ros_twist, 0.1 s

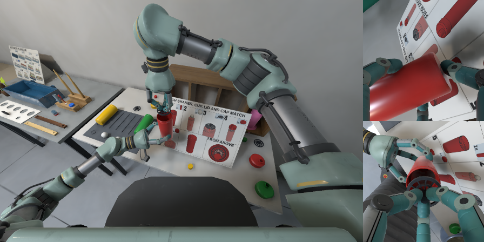R 453 71 1136, 0 2 -100, 20 -98 -2, 7, tips 0 -10 146, 11 6 146, -10 6 147. L 451 74 964, 31 -95 0, 0 0 -100, 59, tips 0 34 146, 34 -21 146, -33 -21 146. Base. Head 0 48. Camera 105 2 1445, 67 0 -75, 0 -100 0

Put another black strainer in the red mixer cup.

right_twist: {linear: {x: -0.002, y: 0.013, z: -0.060}, angular: {x: 0.00, y: 0.00, z: 0.00}}
right_gripper: {position: 0.000}
right_thumb: {thumb_x: 0.000, thumb_y: 0.000, thumb_z: 0.000}
right_index: {index_x: 0.000, index_y: 0.000, index_z: 0.000}
right_middle: {middle_x: 0.000, middle_y: 0.000, middle_z: 0.000}
left_twist: {linear: {x: 0.000, y: 0.000, z: 0.000}, angular: {x: 0.00, y: 0.00, z: 0.00}}
left_gripper: {position: 0.044}
left_thumb: {thumb_x: 0.000, thumb_y: 0.000, thumb_z: 0.000}
left_index: {index_x: 0.000, index_y: 0.000, index_z: 0.000}
left_middle: {middle_x: 0.000, middle_y: 0.000, middle_z: 0.000}
cmd_vel: {linear: {x: 0.000, y: 0.000}, angular: {z: 0.00}}
head: {pan: 0.00, tilt: 0.00}
